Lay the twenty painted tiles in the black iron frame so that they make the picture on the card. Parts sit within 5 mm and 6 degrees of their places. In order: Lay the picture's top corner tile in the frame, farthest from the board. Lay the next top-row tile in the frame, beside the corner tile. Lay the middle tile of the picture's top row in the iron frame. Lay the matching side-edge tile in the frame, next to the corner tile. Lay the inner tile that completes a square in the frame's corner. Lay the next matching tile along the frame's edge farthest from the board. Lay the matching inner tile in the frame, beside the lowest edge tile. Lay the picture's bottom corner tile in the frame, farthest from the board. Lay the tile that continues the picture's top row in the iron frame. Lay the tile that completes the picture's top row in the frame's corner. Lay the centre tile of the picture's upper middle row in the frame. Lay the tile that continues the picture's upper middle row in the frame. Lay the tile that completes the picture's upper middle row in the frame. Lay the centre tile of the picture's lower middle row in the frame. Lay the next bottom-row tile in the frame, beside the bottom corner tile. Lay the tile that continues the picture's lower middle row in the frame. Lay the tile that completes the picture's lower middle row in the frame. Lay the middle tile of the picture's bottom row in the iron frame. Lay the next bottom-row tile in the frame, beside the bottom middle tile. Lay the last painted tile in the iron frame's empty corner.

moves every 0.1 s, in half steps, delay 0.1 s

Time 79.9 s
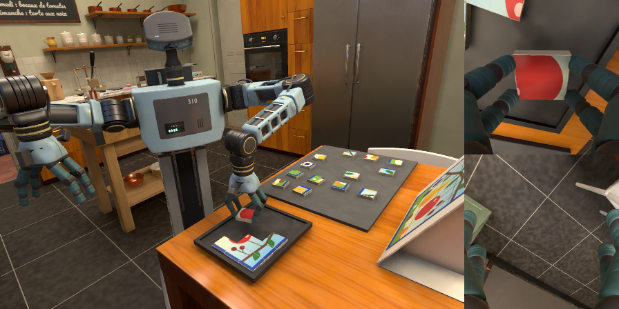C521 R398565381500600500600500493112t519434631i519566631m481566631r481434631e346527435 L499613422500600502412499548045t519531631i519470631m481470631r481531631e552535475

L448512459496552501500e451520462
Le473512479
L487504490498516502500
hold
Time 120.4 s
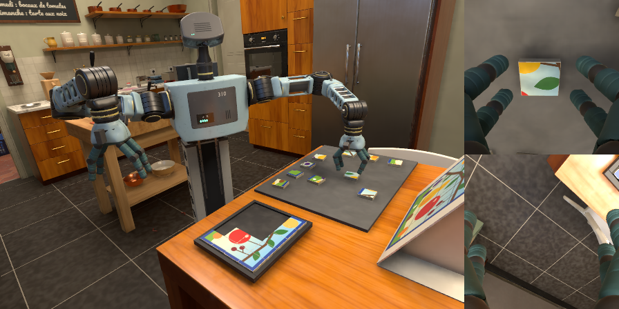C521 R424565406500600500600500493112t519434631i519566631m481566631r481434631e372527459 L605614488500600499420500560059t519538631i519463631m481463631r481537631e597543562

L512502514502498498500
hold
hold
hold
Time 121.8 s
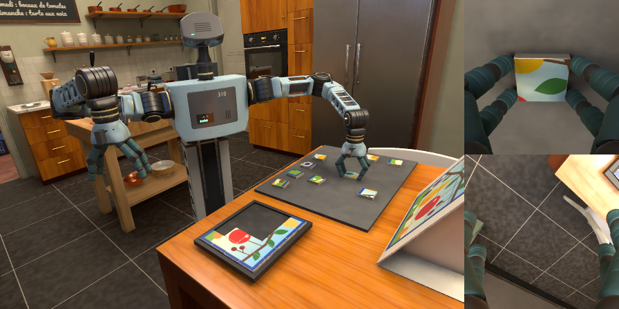C521 R424565406500600500600500493112t519434631i519566631m481566631r481434631e372527459 L607623490500600500420500559048t519532631i519468631m481468631r481532631e597544563

Lt500492499i500514497m500515497r500486497
Lt500492499m500514497
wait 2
L500486502
L500470502
L496452499500498500500
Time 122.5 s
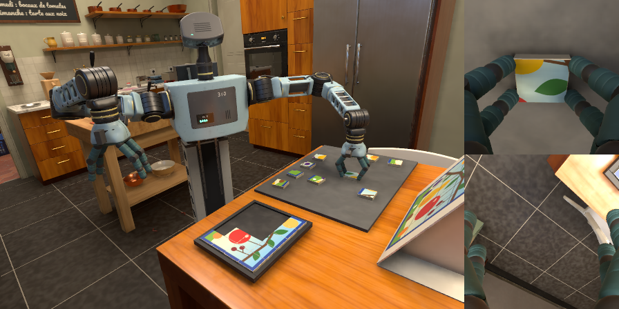C521 R424565406500600501600500493112t519434631i519566631m481566631r481434631e372527459 L608622490500600500420500559045t519531631i519470631m481470631r481531631e597545563

L489442494500492500500
L469450479500476500500
L445464461500458500500
L417478438500432500500
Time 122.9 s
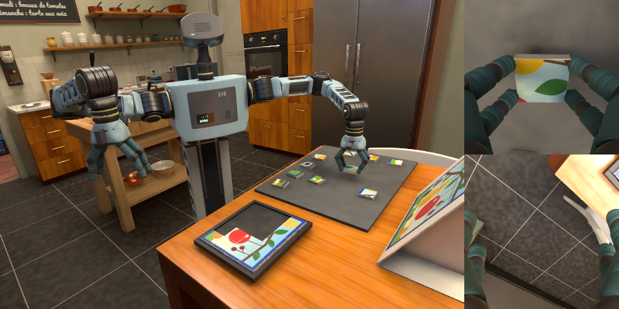C521 R424565407500600500600500493112t519434631i519566631m481566631r481434631e372527459 L605614488500600500416500554045t519531631i519470631m481470631r481531631e596544564

L391488420500412500500
L375494409500400500500e505468393
L366498404498394500500e497466378
L364498401498392500500e487470366
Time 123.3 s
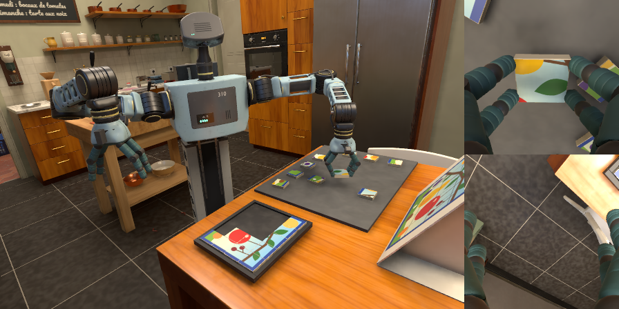C521 R424565406500600500600500493112t519434631i519566631m481566631r481434631e372527459 L589613476500600500401500510045t519531631i519470631m481470631r481531631e598541552

L362498401498390502500e475476362
L362498403498390502500e464480361
L362498401498390502500e451480363
L362498401498390502500
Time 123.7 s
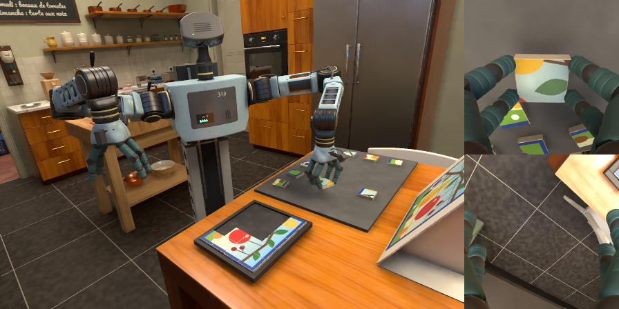C521 R424565406500600500600500493112t519434631i519566631m481566631r481434631e372527460 L568612460501600501412501453045t519531631i519470631m481470631r481531631e595536531

L362500401498390500500
L362498401496390499500
L362498401496390499500
L364498401496390501500
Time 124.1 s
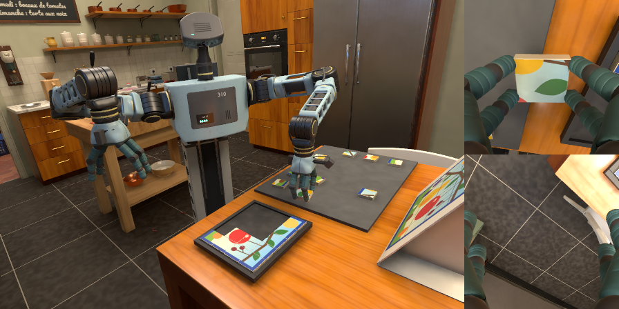C521 R424565406500600500600500493112t519434631i519566631m481566631r481434631e372528460 L547613444501600501454501411045t519531631i519470631m481470631r481531631e585534509

L364498401498390502500
L364500401498390502500
L366502402498390500500
L380506414496390499500
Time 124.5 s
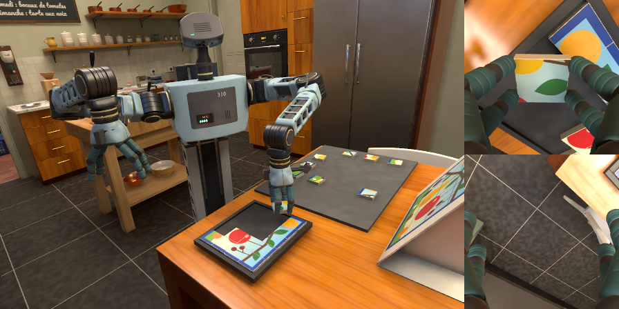C521 R424565406500600500600500493112t519434631i519566631m481566631r481434631e372528460 L525613427501600502512501401045t519531631i519470631m481470631r481531631e567537492

L398512429496394499500
L427514450496412499500
L453512466496434501500
L475506482496460501500
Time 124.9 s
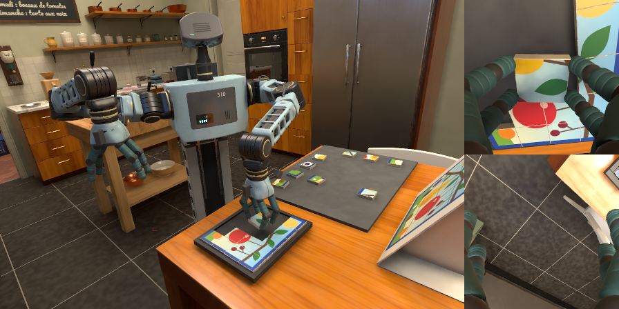C521 R423565406500600500600500493112t519434631i519566631m481566631r481434631e372527460 L510615416501600502562501422045t519531631i519470631m481470631r481531631e546542482

hold
L498500498498492500500
hold
hold
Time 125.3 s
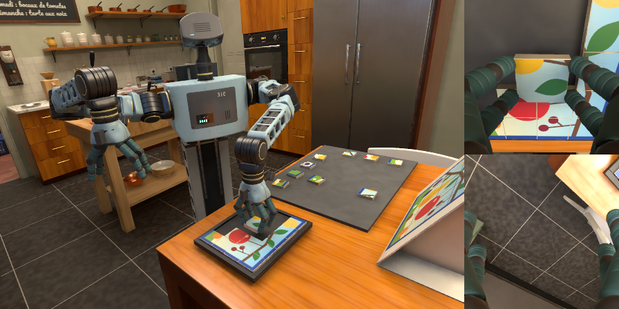C521 R424565406500600500600500493112t519434631i519566631m481566631r481434631e372527460 L508615414500600501572500430045t519531631i519470631m481470631r481531631e541543481

hold
L500512502498500500500
L498526502
L498534502
L498532502498500502500
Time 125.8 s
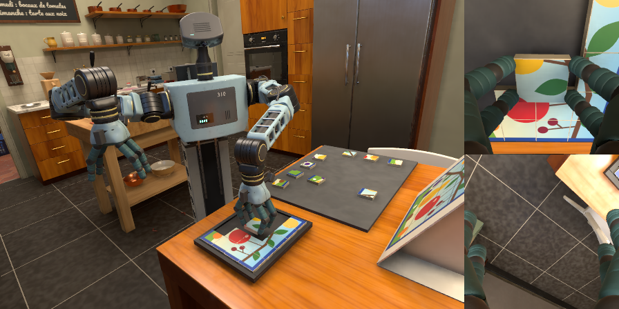C521 R424565406500600501600500493112t519434631i519566631m481566631r481434631e372527460 L507617414501600500572500430045t519531631i519470631m481470631r481531631e540544481

L500524502
L500516502t500494499i500509498m500509498r500490498
L500506502498498498500t500498500i500503500m500503500r500497500
L500498502495500495500t500501500i500499500m500499500r500501500
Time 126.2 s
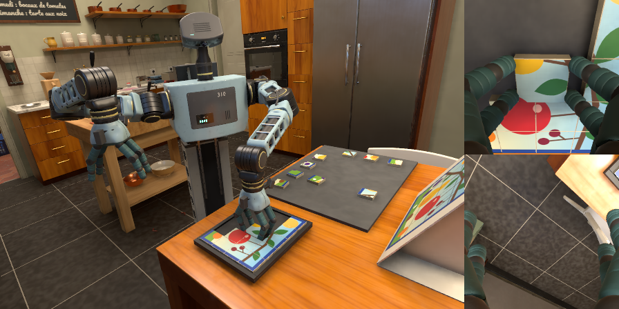C521 R424565406500600501600500493112t519434631i519566631m481566631r481434631e372527460 L507622414500600499572500430045t519531631i519470631m481470631r481531631e540547481

L497492504488500486500t500503500i500497500m500497500r500503500
L499490504481500481500t500504500i500496500m500496500r500504500
L507490495482500483500m500497500
L519492485488500488500t500501500i500498500
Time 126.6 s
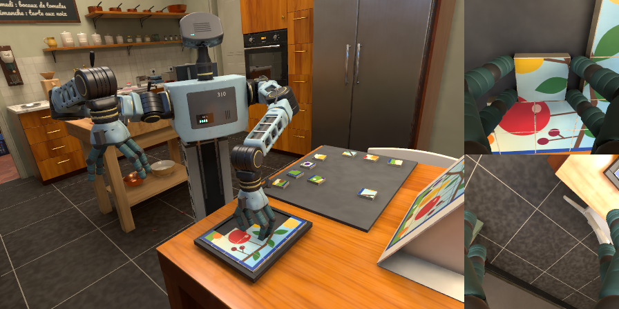C521 R424565406500600501600500493112t519434631i519566631m481566631r481434631e372528460 L507621414506600494572492431050t519534631i519467631m481468631r481533631e540545481

L524496479m500498500
L523498481
L516498488
Lm500501500
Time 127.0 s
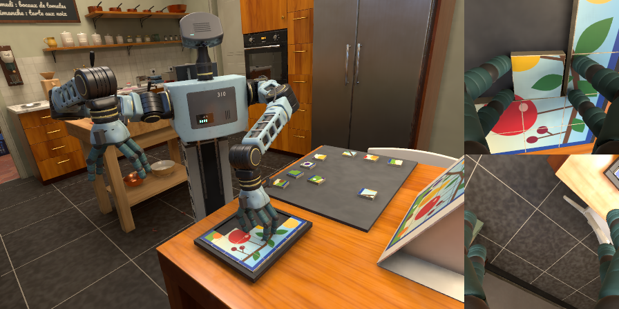C521 R424565406500600500600500493112t519434631i519566631m481566631r481434631e372527460 L510620411511599490571485431054t519535631i519465631m481464631r481535631e540544481

hold
Lm500502500
Li500502500m500503500
hold
L502498502t500502500i500499500m500501500r500502500
L499484506
